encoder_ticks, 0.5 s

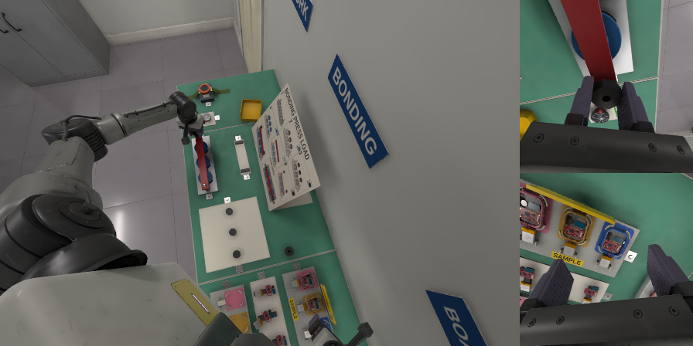R joints -44 2 3 139 0 -85 4, 160 -264 117, 18 -6 -98, -7 -100 5, 94. L joints 9 61 -30 78 64 -67 -148, 391 567 80, -1 0 -100, -49 87 0, 32. Torso joints 622. Base. Head 41 69. Camera 202 37 845, 27 24 -93, 65 -76 0
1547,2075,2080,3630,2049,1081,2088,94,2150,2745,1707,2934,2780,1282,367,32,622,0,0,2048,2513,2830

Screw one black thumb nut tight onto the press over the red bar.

1547,2075,2080,3630,2049,1081,2088,94,2155,2753,1690,2933,2792,1299,220,48,622,0,0,2048,2512,2830
